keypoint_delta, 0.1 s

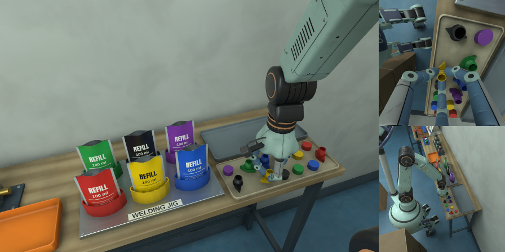R 185 483 426, 0 100 -1, 3 1 100, 14, tips 0 -15 146, 13 7 146, -14 8 146. Camera 523, -3 61 79, 100 4 0

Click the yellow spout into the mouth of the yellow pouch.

R497481500501500515500500486t500521488i474485481m525485482
